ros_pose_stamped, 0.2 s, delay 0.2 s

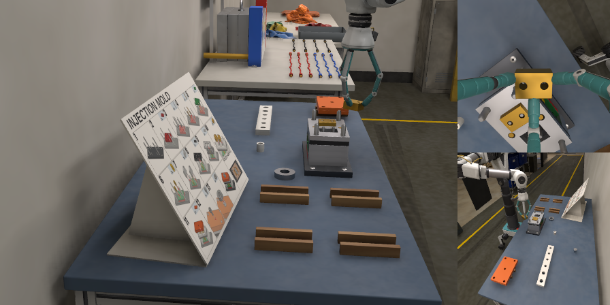R 434 -457 152, 0 0 -100, -41 91 0, 37, tips 0 -31 199, 27 15 199, -12 7 199. Base. Camera 625 1095 532, 9 -94 -33, -100 -10 1
pose: {position: {x: 0.4339, y: -0.4571, z: 0.1517}, orientation: {x: -0.208, y: 0.978, z: -0.001, w: 0.002}}
gripper: {position: 0.0374}
thumb: {thumb_x: 0.0000, thumb_y: -0.0311, thumb_z: 0.1990}
index: {index_x: 0.0266, index_y: 0.0155, index_z: 0.1990}
middle: {middle_x: -0.0116, middle_y: 0.0069, middle_z: 0.1987}
base: {forward: 0.0000, left: 0.0000, turn_left: 0.000}

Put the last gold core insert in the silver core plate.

pose: {position: {x: 0.4680, y: -0.4048, z: 0.1567}, orientation: {x: -0.359, y: 0.933, z: 0.000, w: 0.000}}
gripper: {position: 0.0230}
thumb: {thumb_x: 0.0000, thumb_y: -0.0184, thumb_z: 0.1964}
index: {index_x: 0.0103, index_y: 0.0038, index_z: 0.1940}
middle: {middle_x: 0.0032, middle_y: -0.0012, middle_z: 0.1928}
base: {forward: 0.0001, left: -0.0001, turn_left: 0.000}
